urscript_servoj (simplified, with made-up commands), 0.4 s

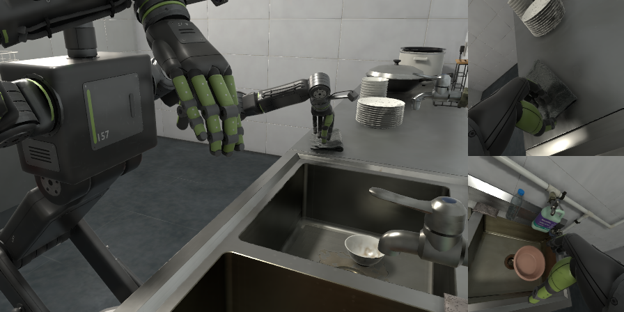R joints 124 46 -89 109 -97 104 -97, 460 -208 1109, 0 0 -100, 91 -42 0, 96, tips 15 -12 123, 21 106 124, 4 106 125, -13 107 122, -28 104 102. L joints 29 60 -5 79 21 -103 76, 421 647 843, 1 -3 -100, 5 -100 3, 33, tips 15 -23 124, 21 -71 125, 4 -71 126, -12 -72 122, -28 -74 109. Torso joints 328. Camera 702 -600 1248, -43 83 -35, 89 45 -1
right: servoj([2.1610, 0.7958, -1.5550, 1.9037, -1.6925, 1.8088, -1.6884])
right: rq_move(0)
right: set_thumb([0.015, -0.012, 0.123])
right: set_index([0.021, 0.106, 0.124])
right: set_middle([0.004, 0.106, 0.125])
right: set_ring([-0.013, 0.107, 0.122])
right: set_little([-0.028, 0.104, 0.102])
left: servoj([0.5003, 1.0525, -0.0850, 1.3856, 0.3739, -1.7940, 1.3213])
left: rq_move(167)
left: set_thumb([0.015, -0.023, 0.124])
left: set_index([0.021, -0.071, 0.125])
left: set_middle([0.004, -0.071, 0.126])
left: set_ring([-0.012, -0.072, 0.122])
left: set_little([-0.028, -0.074, 0.109])
set_torso([0.328])

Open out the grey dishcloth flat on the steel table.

left: servoj([0.4823, 1.0162, -0.0959, 1.3490, 0.3438, -1.7746, 1.3669])
left: rq_move(168)
left: set_middle([0.004, -0.070, 0.126])
left: set_ring([-0.013, -0.072, 0.121])
left: set_little([-0.027, -0.074, 0.109])
